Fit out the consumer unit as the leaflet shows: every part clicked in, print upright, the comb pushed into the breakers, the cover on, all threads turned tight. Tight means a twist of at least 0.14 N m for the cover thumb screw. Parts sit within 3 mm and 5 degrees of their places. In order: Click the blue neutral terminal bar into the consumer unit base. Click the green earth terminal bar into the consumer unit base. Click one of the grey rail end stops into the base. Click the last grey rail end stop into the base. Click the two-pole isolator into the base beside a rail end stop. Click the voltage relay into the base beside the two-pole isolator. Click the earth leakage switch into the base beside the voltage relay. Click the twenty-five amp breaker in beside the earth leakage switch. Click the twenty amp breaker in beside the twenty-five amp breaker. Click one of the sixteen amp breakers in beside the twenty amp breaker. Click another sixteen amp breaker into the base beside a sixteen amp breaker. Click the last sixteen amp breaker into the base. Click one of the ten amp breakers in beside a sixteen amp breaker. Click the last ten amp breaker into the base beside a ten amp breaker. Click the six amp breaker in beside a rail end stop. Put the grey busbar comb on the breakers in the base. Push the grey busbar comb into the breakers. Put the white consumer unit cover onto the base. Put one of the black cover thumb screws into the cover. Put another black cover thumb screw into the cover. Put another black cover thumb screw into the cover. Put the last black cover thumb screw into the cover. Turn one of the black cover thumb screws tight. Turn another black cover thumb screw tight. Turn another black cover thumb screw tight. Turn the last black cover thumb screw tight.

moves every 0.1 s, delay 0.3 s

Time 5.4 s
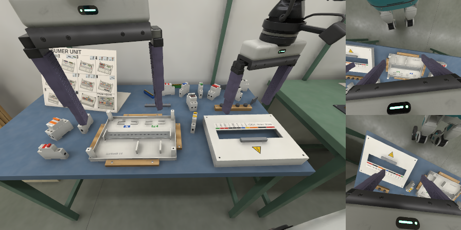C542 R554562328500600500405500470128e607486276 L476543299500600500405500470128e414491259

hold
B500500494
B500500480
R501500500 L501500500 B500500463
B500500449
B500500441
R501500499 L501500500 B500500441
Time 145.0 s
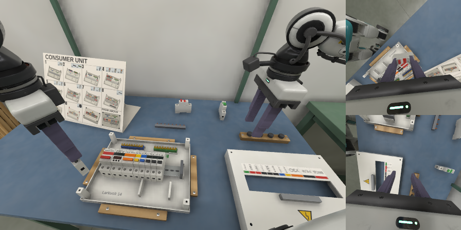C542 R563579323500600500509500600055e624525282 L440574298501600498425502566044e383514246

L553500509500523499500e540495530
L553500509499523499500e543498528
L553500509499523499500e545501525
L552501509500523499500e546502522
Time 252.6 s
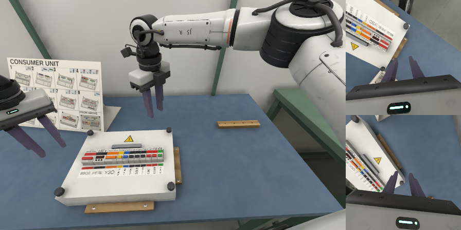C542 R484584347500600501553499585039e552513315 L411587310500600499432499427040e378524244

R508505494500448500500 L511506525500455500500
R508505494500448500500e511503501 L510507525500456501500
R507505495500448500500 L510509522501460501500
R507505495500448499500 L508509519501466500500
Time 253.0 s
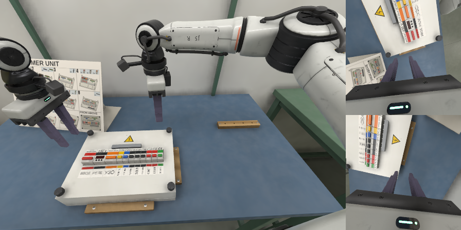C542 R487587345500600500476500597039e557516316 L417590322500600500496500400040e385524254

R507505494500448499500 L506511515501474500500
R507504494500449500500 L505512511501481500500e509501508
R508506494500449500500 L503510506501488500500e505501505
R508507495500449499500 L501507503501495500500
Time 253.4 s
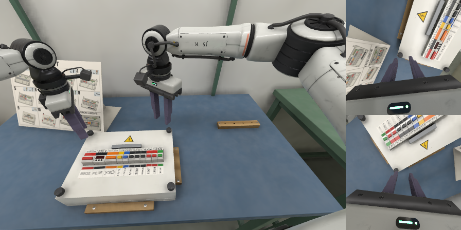C542 R491589342500600500413500549039e561518317 L421593332500600499555499416040e393526262

R506508495500454499500 L500505501
R505509496500460500500
R505510497499468500500e505503500 L500500500500500500500
R503512497500477500500e504503500 L500500500
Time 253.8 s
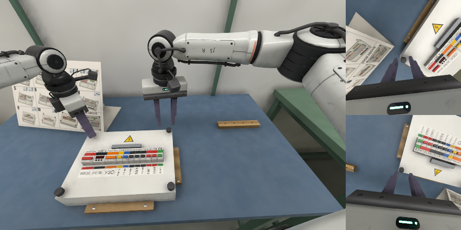C542 R494592340500600500404500472039e566522317 L422598335500600500570500429040e396527265

R502511498500486500500
R501509499500494500500
R500505500500498500500
hold
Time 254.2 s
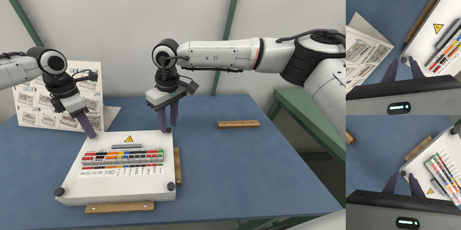C542 R496596338499600500429500429039e568524317 L422598335500600500570500429040e396527265

hold
hold
hold
R500500501
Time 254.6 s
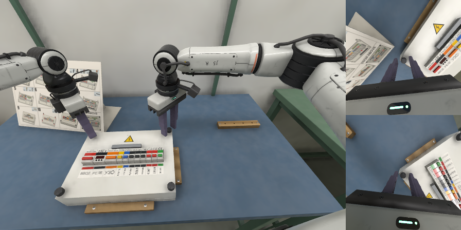C542 R496599338500600500434500425039e569526317 L422599335500600500570500429040e396527265

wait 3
R500500500500497500461 L500500500500497500460
R500500500500496500500 L500500499500496500500
R500500500500502500500 L501500499500501500500
R500500500500509500500 L500500500500509500500
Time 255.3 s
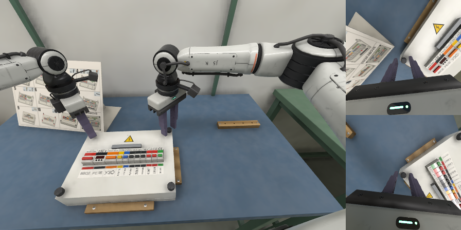C542 R496599338500600500434500425039e569526317 L422599335500600500570500429040e396527265

R500500500500517500500 L500500500500518500500
R500500500500525500500 L500501501500526500500
R500500500500538500500 L500501501500539500500
R500500499500549500500 L500501501500550500500e501500501
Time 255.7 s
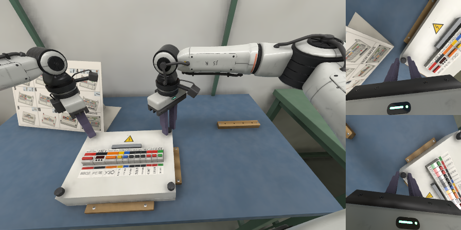C542 R496599338500600500433500426029e569526317 L422598335500600500570500429029e396528265

R500500499500553500500 L500501501500554500500
R500500499499553500500e499494499 L500501501500555500500
R499500499499553500500 L500501501500555500500
R499500499500554500500 L500501501500555500500
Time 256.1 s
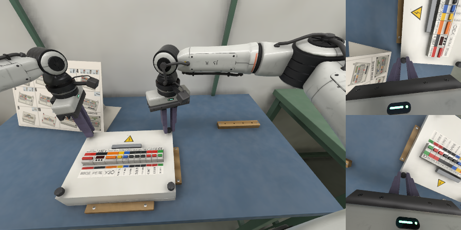C542 R496599338500600500406500466018e568525317 L422599335500600500527500404018e396528265

R499500499500554500500 L500501501500556500500e500501500
R499500499499554500500 L500501501500556500500
R499500500499554500500 L500501501500555500500
R499500500500553500500e498493499 L500501501500555500500e501500500
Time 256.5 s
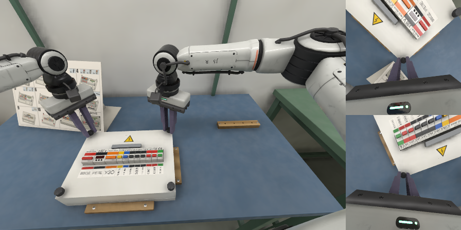C542 R496599338500600500411500546018e568523317 L422598335500600500446500416018e395530265

R499500500500553500500 L500501501500555500500
R499500500500554501500 L500501501500556500500
R499500500500554501500 L500501501500556500500
R499500500500554500500e498492498 L500501501500555500500e500500501
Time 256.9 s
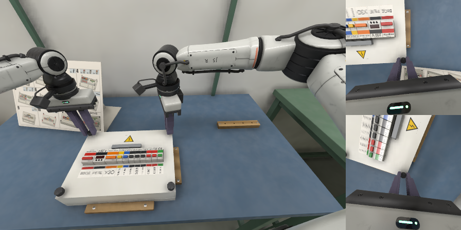C542 R497599338500600500484500599018e567521317 L422599335500600500400500496018e395530265

R499500500500554500500 L500501501500555500500
R499500501500554500500 L500501501500555500500
R499500501500554500500 L500501501500555500500e500500500
R499500501500554500500 L500501501500556500500
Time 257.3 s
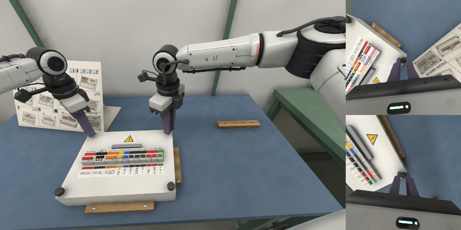C542 R496599338500600500563500578018e567518316 L422599335500600500432500573018e395531265

R499500501500553500500 L500501501500556500500
R499500501500553500500e497491497 L500501501500555500500
R500500501500554500500 L500501501500555500500e501499501
R500500501500554500500 L500501501500555500500
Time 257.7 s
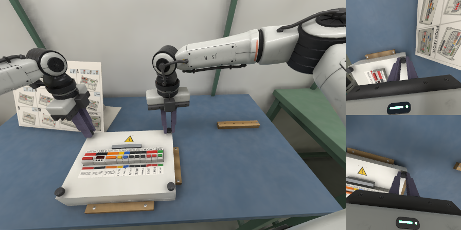C542 R496599338500600500599500516018e566516316 L422599335500600500499500600018e395532265

R500500501501554500500 L500501501500555500500
R500500501501552500500 L500501500500554500500
R500500500500545500500 L500501500500546500500e500499500
R500500500500535500500 L500501500500536500500
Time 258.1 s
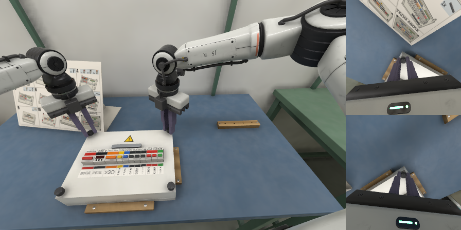C542 R496599338500600499572500430018e565512315 L422599335500600500582500558018e395532265

R500500500500520500500 L500501500500521500500
hold
hold
R500500500500499500510 L500501501500499500510
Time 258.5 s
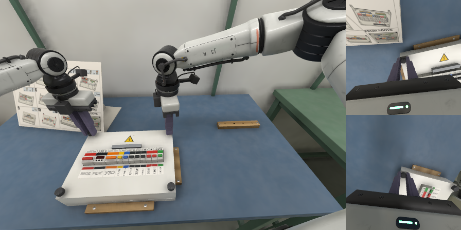C542 R496599338500600500517500401018e563509314 L422599335500600500600500497018e395533265

R500500500500497500509 L500501501500497500509
R500500500500492500500 L500501501500491500500
R500500500500484500500 L500501501500483501500
R500500501500467500500 L500500500500466500500
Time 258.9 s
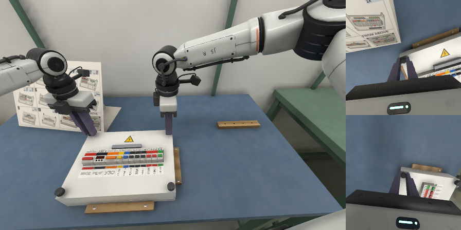C542 R496599338500600500506500400018e563509313 L422599335500600500599500485018e395533265

R500500500500451500500 L500499500500451500500e500496499
R500500499500445500500e503507502 L500500500500444500500
R500500500500443500500 L500500500500442500500
R500500500500443500500 L500500500500442500500
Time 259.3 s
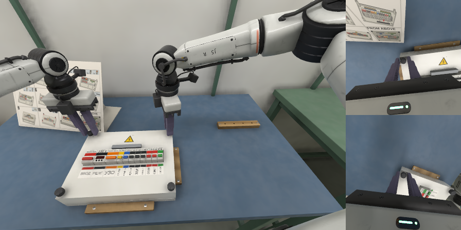C542 R496599338500600500535500406027e564510314 L423599335500600500599500515027e395533265

R500501501500443500500 L500500500500443500500
R500500500500443500500 L500500500500443500500
R500500500500443500500e503505501 L500500500500442500500e501497500
R500500500500443500500 L500500500500442500500
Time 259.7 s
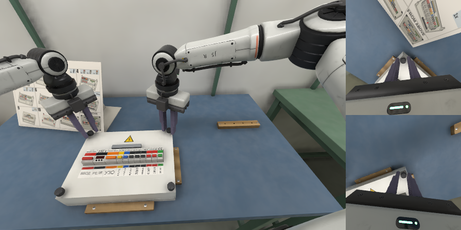C542 R496599338500600500590500456027e565514315 L422599335500600500560500580027e395532265

R500500500500443500500 L500500500500443500500
R500500500500444501500 L500500500500443500500e501498501
R500500500500444500500 L500500500500443500500
R500500500500443500500e501504501 L500499500500443500500
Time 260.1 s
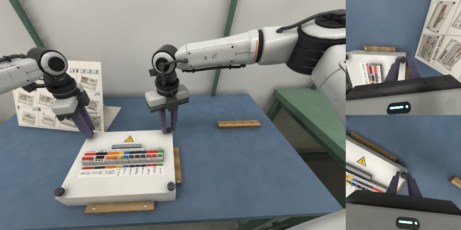C542 R496599338500600500591500541027e566517316 L422599335500600500476500597027e395531265

R499500500500443500500 L500500499500442500500
R500501500500443500500 L500500500500442500500e500497499
R501501500500443500500 L500500500500443499500
R500500500500443500500 L500500500500443499500
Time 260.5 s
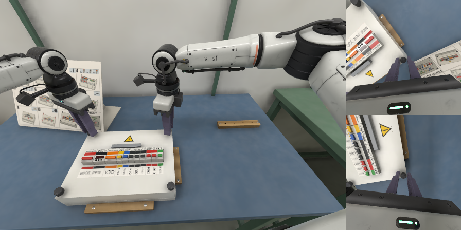C542 R496598338500600500527500596027e567519317 L422598335500600500410500543027e395530265

R500500500500443500500 L500501499500442500500e501496501
R500500500500444500500 L500500500500442500500
R500500500500444500500e500500500 L500499501500443500500
R500500500500443500500 L500500500500443500500
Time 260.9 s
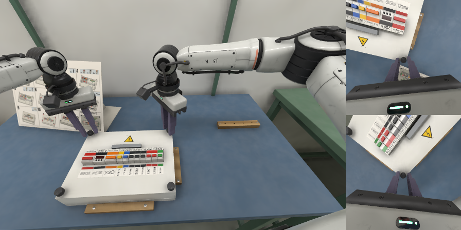C542 R496599338500600500443500582027e568523317 L422599335500600500410500457027e395530265

R500500500500443500500 L500500500500443500500
R500500500500443499500 L500500500500442500500e500497499
R500500500500446499500 L500500500500444500500
R500500500500457500500 L500500500501456500500
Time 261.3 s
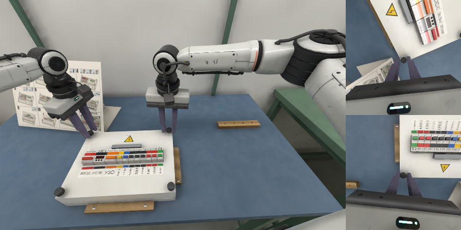C542 R496599338500600500400500497027e568524317 L422599335500600500488500401027e396529265

R500500500500470500473 L500500500500470500473
R500500500500482500500 L500500500500482500500e500497499
R500500500500491500500 L500500500500491500500
R500500500500498500500 L500500500500498500500
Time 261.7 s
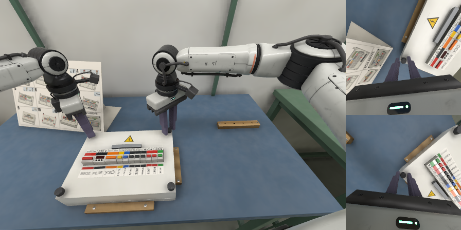C542 R496599338500600500432500427027e568526318 L422599335500600500563500422027e396528265

R500500500500505500500 L500500500500505500500
R500500500500515500500 L500500500500515500500
R500500500500525500500 L500500500500526500500
R500500500500539500500e501495499 L500500501500539500500
